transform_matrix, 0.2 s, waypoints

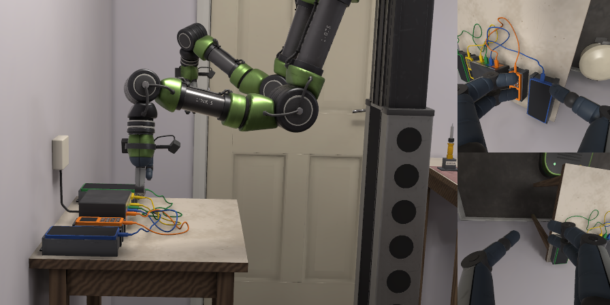R 443 -452 1082, -3 17 -99, -17 97 17, 40, tips 0 -29 145, 12 28 147, -12 28 147. L 529 265 983, 0 -47 -88, 0 88 -47, 40, tips 0 29 129, 12 -28 131, -12 -28 130. Base. Camera 393 1846 1347, -4 -98 -17, -100 3 3
right matrix: -0.984 -0.173 -0.029 0.443 -0.176 0.970 0.169 -0.452 -0.001 0.172 -0.985 1.082; gripper: 0.040; thumb: 0.000 -0.029 0.145; index: 0.012 0.028 0.147; middle: -0.012 0.028 0.147
left matrix: -1.000 0.003 -0.003 0.529 0.004 0.885 -0.466 0.265 0.001 -0.466 -0.885 0.983; gripper: 0.040; thumb: 0.000 0.029 0.129; index: 0.012 -0.028 0.131; middle: -0.012 -0.028 0.130
base: 0.000 0.000 0.000

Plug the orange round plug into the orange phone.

done
